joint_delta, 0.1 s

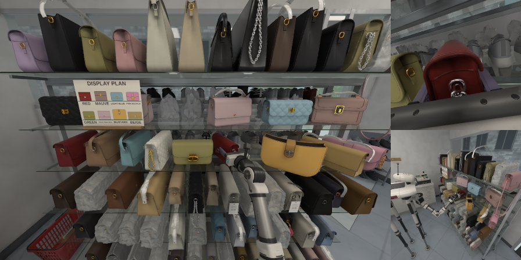R joints 52 50 -34 97 -121 43 -15, 926 -178 1182, 96 27 6, 27 -96 0, 66. Torso joints 659. Base. Head 0 17. Camera 263 0 1497, 96 0 -29, 0 -100 0

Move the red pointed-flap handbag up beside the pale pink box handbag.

R500501501500501498499490 B500500500
